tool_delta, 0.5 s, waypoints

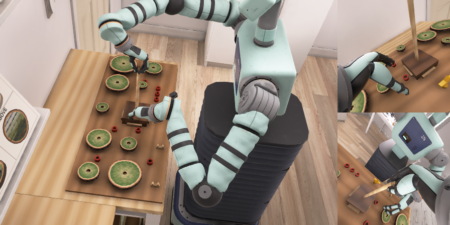R -27 824 995, 0 100 1, 100 0 -9, 1, tips 11 32 104, 21 48 106, 6 43 104. L 5 972 892, 6 93 37, 98 0 -18, 76, tips 12 5 105, 18 -84 106, 4 -83 106. Base. Camera 1083, 7 72 69, 99 -10 0

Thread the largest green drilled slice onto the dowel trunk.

R502500501499499626499t506510496i497490497m500499500 L500500500500500500501t500500500i500500500m500500500 B500500500
